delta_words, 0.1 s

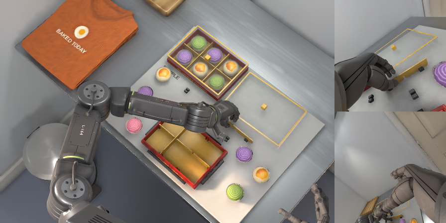R 246 1198 283, -55 3 84, 83 -5 55, 81, tips 13 -10 103, 18 89 104, 3 90 105, -11 90 102, -24 88 86. L 118 1484 603, 18 98 -5, -67 8 -74, 14, tips 13 -27 105, 20 -53 106, 6 -53 106, -8 -34 55, -18 -33 50. Camera 2333, -5 92 40, 100 5 0

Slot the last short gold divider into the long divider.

R right 0 L left 1 down 12 near 1 close 2t500498500i500502500m500502500r500500499l500500500
